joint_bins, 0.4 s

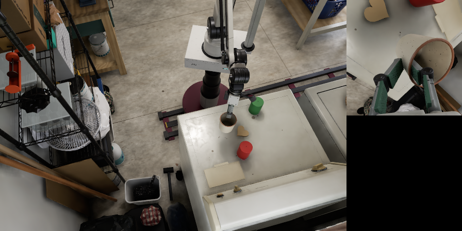R joints -17 10 136 -8 71 -69, 566 130 1087, 36 -3 -93, 93 -4 36, 6. Torso joints 400. Base. Camera 1286 33 2375, -45 -13 -88, -21 98 -4

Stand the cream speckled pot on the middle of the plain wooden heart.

103 141 145 124 130 144 0 128 128 128 128
